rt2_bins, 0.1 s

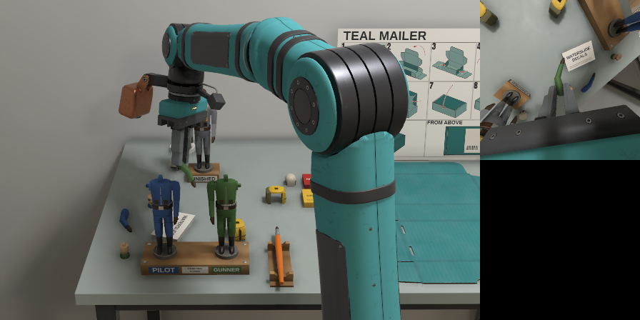R 688 -142 107, -9 20 -98, -36 91 22, 15. Base. Camera -282 534 718, 67 -58 -46, -65 -76 0

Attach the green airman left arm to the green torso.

0 109 127 135 138 109 135 229 128 128 128
